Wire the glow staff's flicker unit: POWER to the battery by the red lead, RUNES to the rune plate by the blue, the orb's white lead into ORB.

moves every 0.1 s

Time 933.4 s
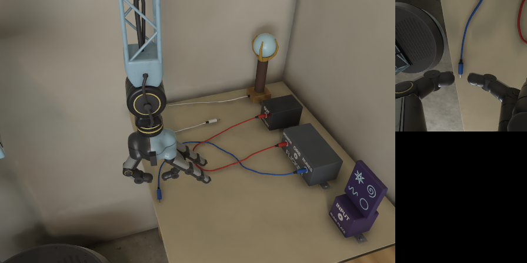C542 R471674399501600500599500514021t500477658i530625657m500521660r470625657e465489397

R501531501500499498500
R500528500
R499522500
R500515501
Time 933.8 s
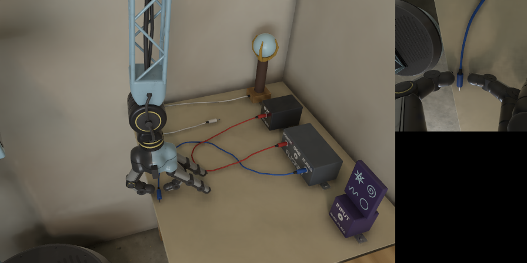C542 R471686399502600500599498515021t500477658i530625657m500521660r470625657e473501399

R500509500
R500504500
hold
Rt500499500
hold
Rt500501501m500498500
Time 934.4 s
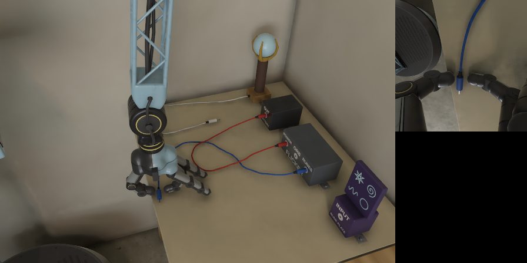C542 R471688399502600500599498515021t500477657i530625657m500521660r470625657e475503400

R500502500t500504501m500495500
hold
Rm500495500
Rt500503500m500495500
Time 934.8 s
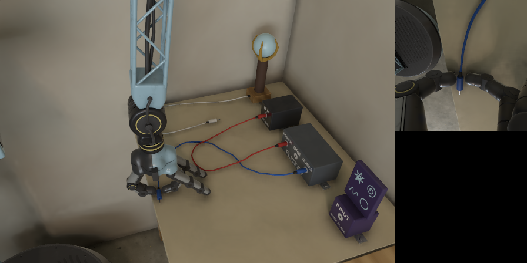C542 R471688399502600500599498515013t500480657i530625657m500516660r470625657e475503400

Rt500503501
Rm500495501
Rt500500501m500496501
R500502499t500504498i500498501m500490495r500497503
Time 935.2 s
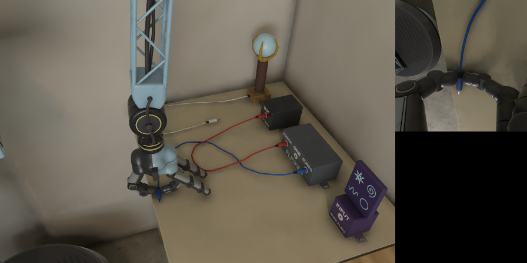C542 R471688399502600500599498515008t500481658i530625657m500512660r470625657e475503400

R501499494t500511493i500495504m500481487r500493506
R503494487t500517489i500492507m500474480
R511487477501499500500i500492506m500476482r500492506
R520483469501496500500t500518490i500492506m500474483r500492506
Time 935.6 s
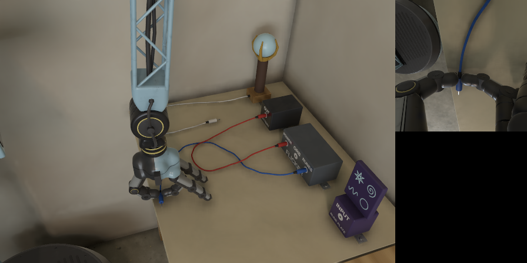C542 R474684392502600500599498516003t500483656i530616664m500510658r470617664e474500394

R535483465500488500500i500492506r500492506
R548484466500479500500i500492505r500492505
R555488472500470500500i500492505m500474482r500492505
R556492477501465499500i500492505m500473481r500492505
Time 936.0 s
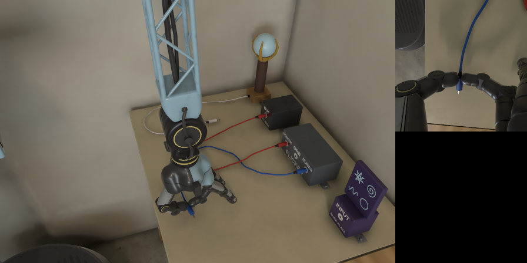C542 R494678379502600501587498549003t500484657i530606670m500510659r470607670e473495376

R552495484502465497500i500492505r500492505
R547496487503467496500i500492504r500492504
R542497489504469496500i500496502
R539499491505470496500i500498501e501515447
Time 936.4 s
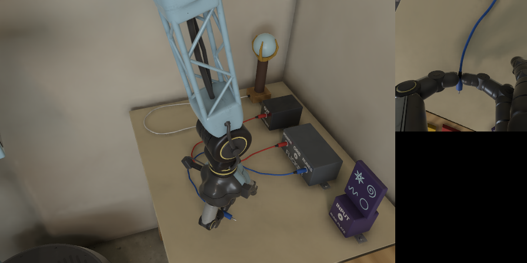C542 R514677373504600507553492585003t500484657i530599675m500510659r470598675e474499355

R538499492506471496500i500497501r500496502e500519449
R537499494507473497500e499524445
R538499493508474497500e498531441
R539500492508474498500e498538442
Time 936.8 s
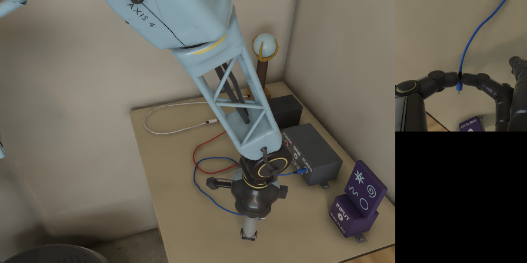C542 R530677371502598518514482597003t500484657i530596676m500510659r470595676e474509332

R543500493508474499500e500547447
R549500493508475499500
R552501493508477500500i500499500
R553503494506482500500
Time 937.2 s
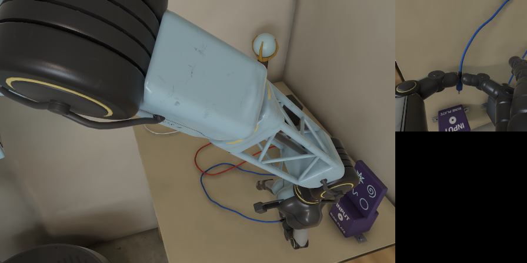C542 R551677368493596528479471593003t500484657i530595676m500510659r470595677e475530314

R551504497504488500500
R542505500
R532505503
R521504503
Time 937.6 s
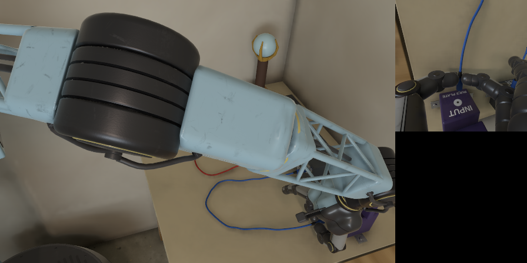C542 R566678367490595530472469591003t500484657i530594676m500510659r470595677e482547318

R512503503500500499500
R505501502
R501500501
hold
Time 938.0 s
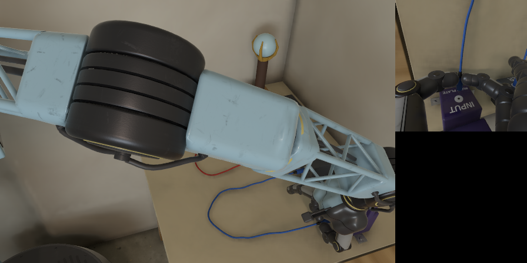C542 R570679368491595530472469591003t500484657i530594676m500510659r470595677e483550320

hold
hold
R502500501
R505500502500499500500
R507501502
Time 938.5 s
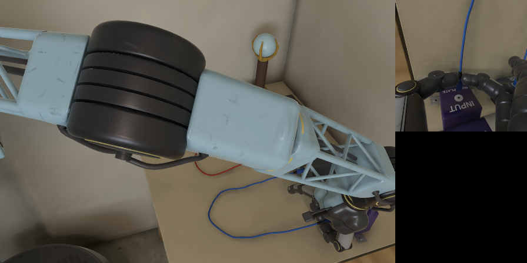C542 R570679368491595530471469591003t500484657i530594676m500510659r470595677e483550321

R507500502
R506499502
R504499502
R504500501
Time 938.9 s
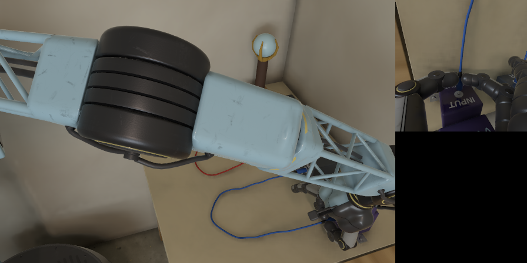C542 R573679369491595530471469591003t500484657i530594676m500510659r470595677e485552323

R503500501
R503500501
R503499501
hold
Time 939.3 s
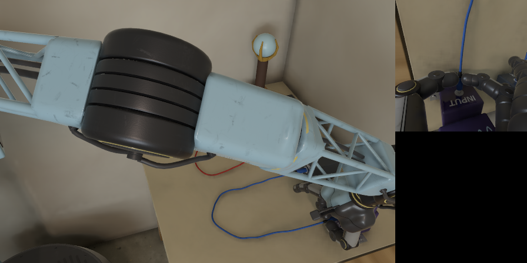C542 R574679369490595530471469591003t500484657i530594676m500510659r470595677e485553324

hold
hold
R503500501
R505500502
R506500502
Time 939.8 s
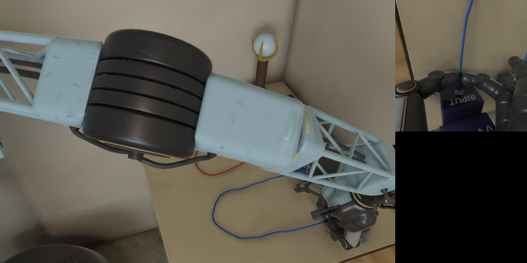C542 R575679369491595530471469591003t500484657i530594676m500510659r470595677e485554324

R506499502
R507499503
R507499503
R507499502
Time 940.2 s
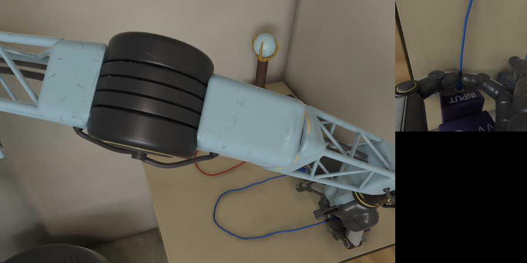C542 R576679370491595530471469591003t500484657i530594676m500510659r470595677e486555325

hold
hold
R500499500
R498499500
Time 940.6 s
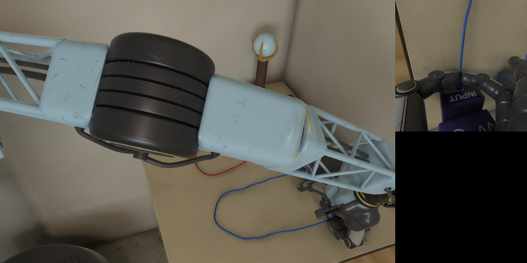C542 R577679370491595530471469591003t500484657i530594676m500510659r470595677e486555326

R497499500
hold
hold
R500499500
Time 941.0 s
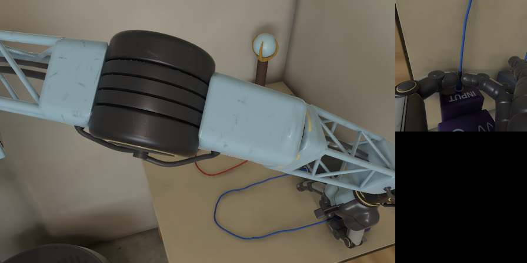C542 R576679370491595530471469591003t500484657i530594676m500510659r470595677e486554325

hold
hold
hold
Rt500515491m500477485
Rt500506497m500489495
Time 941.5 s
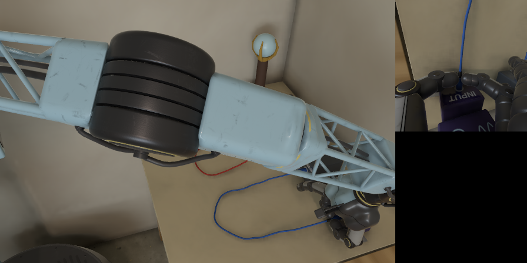C542 R576679370491595530471469591003t500484657i530594676m500510659r470595677e486555326

Rt500499500m500499500
R499500500m500501500
Rt500499499
Rt500499499m500501499
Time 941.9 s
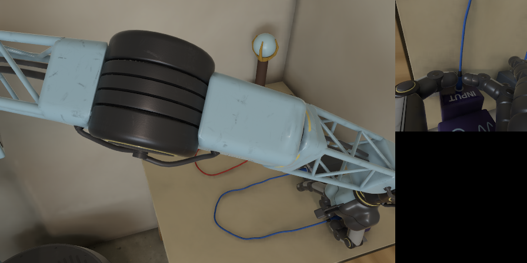C542 R576679370491595530471469591007t500482657i530594676m500512660r470595677e486554325

Rt500498499i500502499m500502499r500502499
Rt500494500i500509496m500508499r500509496
Rt500491501i500516491m500511500r500517491
Rt500494501i500517490m500508501r500522486
Rt500498501i500516490r500518487
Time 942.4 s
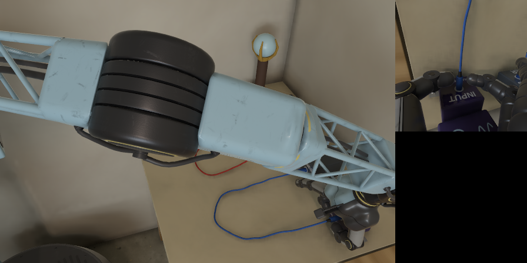C542 R576679370491595530471469591022t500475657i530608669m500521659r470609669e486554325

Rt500501501i500512492
R500499500i500510493r500508493
R497495499i500508494r500505496
R494489499r500504497
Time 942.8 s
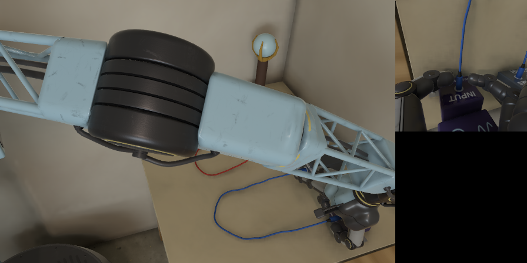C542 R576679370491595530471469591022t500476658i530622659m500522660r470622659e486553325

R486483508499503500500
R478480522499507500500
R474482532498516500500i500501499
R473488535497527500500
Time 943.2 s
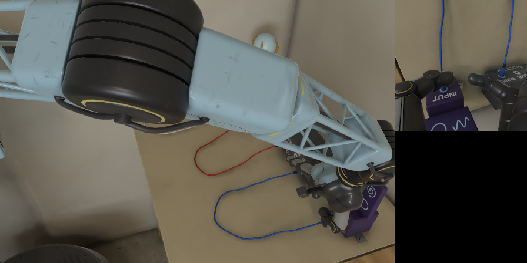C542 R568671378495596529483471594022t500476658i530624658m500522660r470625657e483538325

R475492535496533500500
R478494531496535501500
R482495527496536502500i500502498
R484496524496535502500
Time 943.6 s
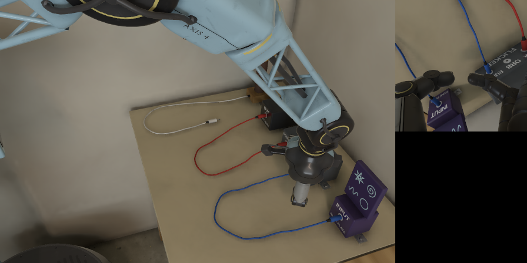C542 R559669391508597522532476592022t500476658i530623658m500522660r470624657e481518341

R486497523496533502500
R487497522496532503500
R487498521496532504500
R487498522497533504500
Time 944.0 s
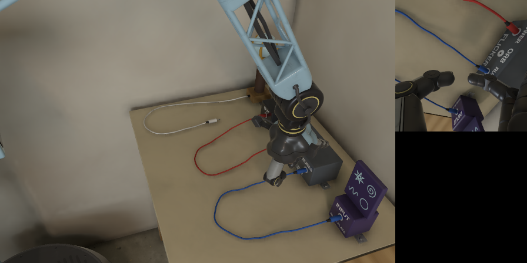C542 R554668399513598514569481570022t500476658i530623659m500522660r470624657e480507366

R487498522497533504500
R487498523497535504500
R486499525497538505500
R484499528498540506500
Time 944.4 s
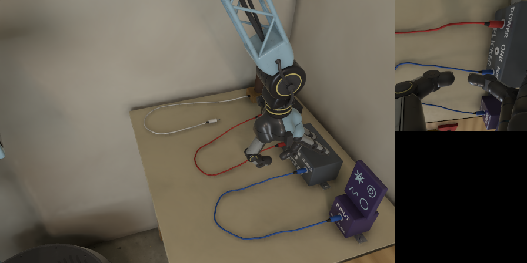C542 R548667409511599503598489519022t500476658i530623659m500522660r470624657e476503391

R482499532499543506500
R481499535500544506500
R480501536500540505500
R480503534501532504500
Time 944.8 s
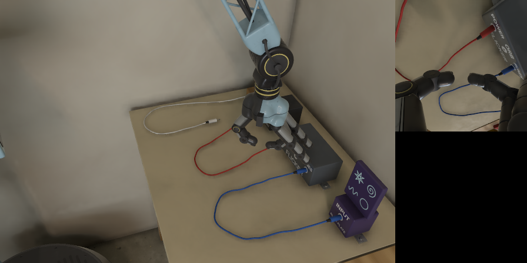C542 R540666423503600499590497457022t500476658i530623659m500522660r470624657e471504413

R482505530501522503500
R485507524501513502500
R491509515500506501500
R496508507
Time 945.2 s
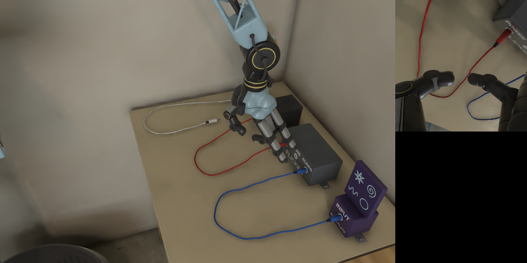C542 R534669434500600500578500437022t500476658i530623659m500522660r470624657e468506422

R499504502
hold
R500500500
hold
hold
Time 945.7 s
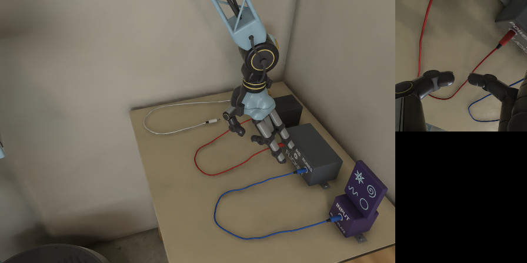C542 R534670434500600500578500437022t500476658i530623659m500522660r470624657e468507423

R494499503500499500500
R488498506500495500500
R481497511500485500500
R478497515500475500500
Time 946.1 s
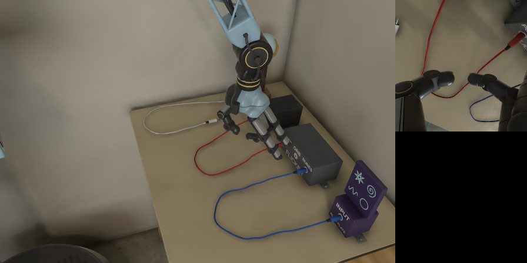C542 R530670436500600500582500442022t500476658i530623659m500522660r470624657e466504423

R477497517500464500500
R478496518500455500500e500490488
R480496518500450501500e502492485
R482496518501449501500e502495487
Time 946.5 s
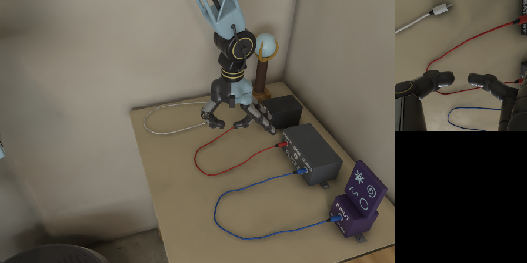C542 R520668445500600499600500506022t500476658i530623659m500522660r470624657e465500420

R484498518501450500500e503497489
R486497519500450500500e504497489
R487497518500450500500e505499489
R487497519500450500500
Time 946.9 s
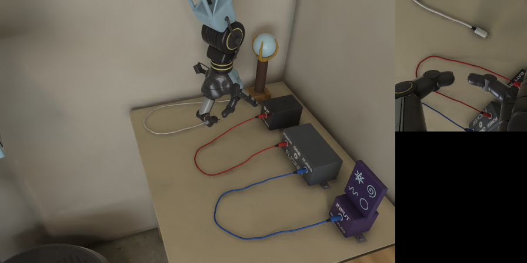C542 R513667453500600500568500573022t500476658i530623659m500522660r470624657e467499415

R487497521500450500500
R488498523500451501500
R490499524500456501500
R493501524501463500500
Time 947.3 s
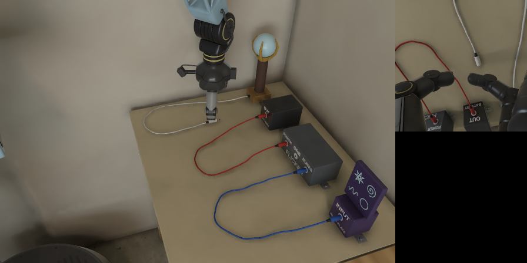C542 R509666461500600499510501600022t500476658i530623659m500522660r470624657e469501413

R494504524501471500500
R497506521501480500500
R499508514500489500500
R500509507500495500500
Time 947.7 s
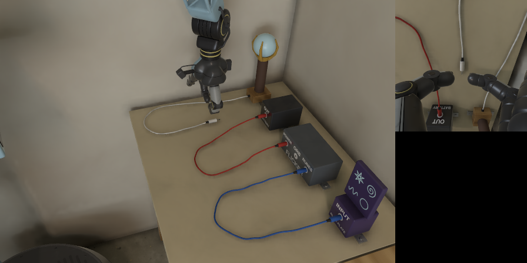C542 R507669471500600500470500595022t500476658i530623659m500522660r470624657e471505414

hold
R500502500
hold
R499500500
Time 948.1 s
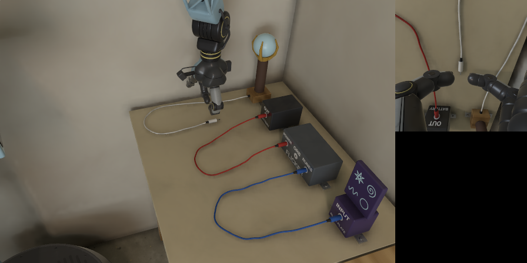C542 R507670472500600500469500595022t500476658i530623659m500522660r470624657e472507415

hold
hold
R500508500
R501518501501500500500
R501527501502500501500
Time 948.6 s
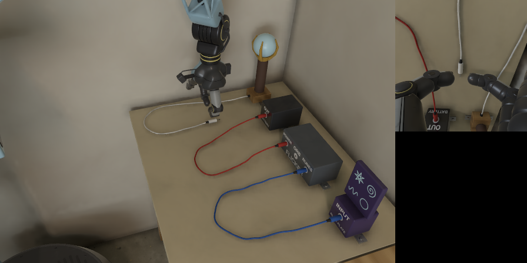C542 R507674472500600500469500595022t500476658i530623659m500522660r470624657e473509416

R501530500
R501528499
R500523500
R500515500
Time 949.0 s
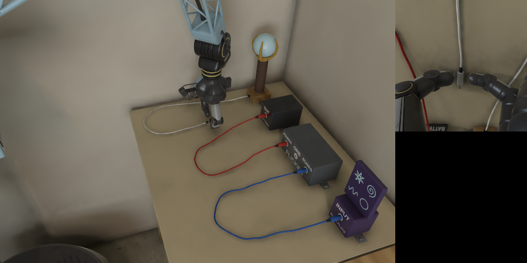C542 R507686472499600501469498595022t500476658i530623659m500522660r470624657e477518418

R500509500
R500503500
hold
hold
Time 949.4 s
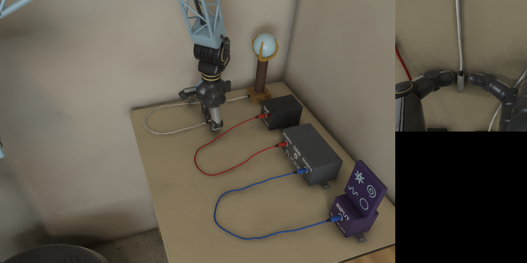C542 R507688472499600501469498595022t500477658i530623659m500522660r470624657e477520419

R500503500t500503500i500502498m500496500
R500504500t500504500m500495500
hold
Rt500503501m500495500
